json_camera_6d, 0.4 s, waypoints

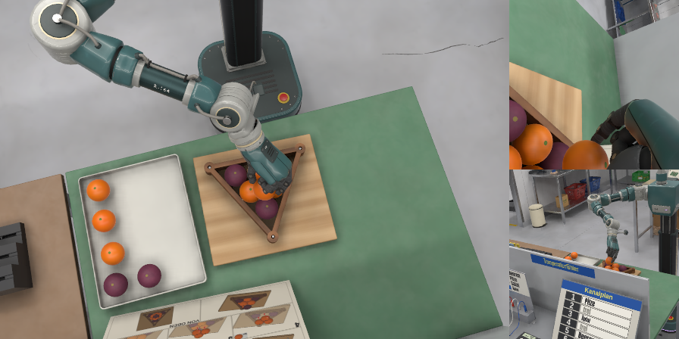R 25 33 987, -17 60 78, 91 40 -10, 28, tips 15 17 124, 15 77 125, 7 45 63, -10 43 56, -22 42 51. Base. Camera 1100, 0 -25 -97
{"arm": {"position": [0.025, 0.033, 0.987], "rotation": [0.370, -0.693, 0.618, 0.913, 0.396, -0.103], "gripper": 0.028, "thumb": [0.015, 0.017, 0.124], "index": [0.015, 0.077, 0.125], "middle": [0.007, 0.045, 0.063], "ring": [-0.010, 0.043, 0.056], "little": [-0.022, 0.042, 0.051]}, "base": [0.000, 0.000, 0.000]}

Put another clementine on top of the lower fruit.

{"arm": {"position": [0.023, 0.039, 1.012], "rotation": [0.370, -0.693, 0.618, 0.913, 0.395, -0.102], "gripper": 0.014, "thumb": [0.015, 0.030, 0.122], "index": [0.016, 0.065, 0.124], "middle": [0.007, 0.045, 0.063], "ring": [-0.010, 0.043, 0.056], "little": [-0.021, 0.041, 0.052]}, "base": [0.000, 0.000, 0.000]}
